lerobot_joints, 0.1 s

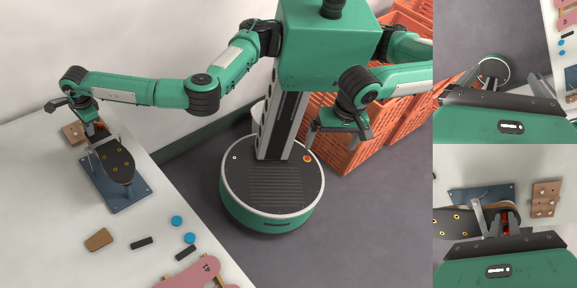R joints 99 25 93 80 82 85 125, 353 -801 178, 1 -1 -100, -77 -64 0, 16. L joints 117 2 -93 72 -64 96 -109, 570 -97 386, 0 0 -100, 0 -100 0, 110. Torso joints 606. Base. Camera 1189 -475 1125, -64 8 -77, 3 100 7
{"right_j1.pos": 98.9, "right_j2.pos": 24.8, "right_j3.pos": 93.0, "right_j4.pos": 80.4, "right_j5.pos": 81.7, "right_j6.pos": 84.5, "right_j7.pos": 125.3, "right_grip.pos": 15, "left_j1.pos": 116.9, "left_j2.pos": 2.2, "left_j3.pos": -92.8, "left_j4.pos": 72.2, "left_j5.pos": -63.9, "left_j6.pos": 96.5, "left_j7.pos": -109.1, "left_grip.pos": 100, "t1.pos": 606.2, "forward.pos": 0.0, "left.pos": 0.0, "turn_left.pos": 0.0}

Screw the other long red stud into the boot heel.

{"right_j1.pos": 98.0, "right_j2.pos": 24.8, "right_j3.pos": 92.7, "right_j4.pos": 80.6, "right_j5.pos": 82.4, "right_j6.pos": 84.9, "right_j7.pos": 140.5, "right_grip.pos": 8, "left_j1.pos": 117.0, "left_j2.pos": 2.2, "left_j3.pos": -92.8, "left_j4.pos": 72.2, "left_j5.pos": -63.9, "left_j6.pos": 96.5, "left_j7.pos": -109.1, "left_grip.pos": 100, "t1.pos": 606.0, "forward.pos": 0.0, "left.pos": 0.2, "turn_left.pos": 0.0}
